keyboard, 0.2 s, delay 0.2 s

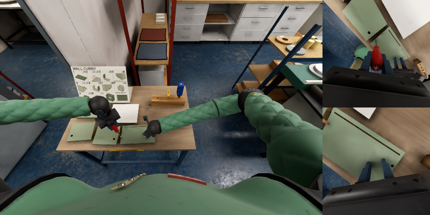R -94 828 364, -29 92 26, 66 0 75, 30. L -276 656 327, 0 100 0, 78 0 62, 27. Base. Head 0 54. Camera 858, 0 82 58, 100 0 0

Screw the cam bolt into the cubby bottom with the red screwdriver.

L> f4 e4 x27
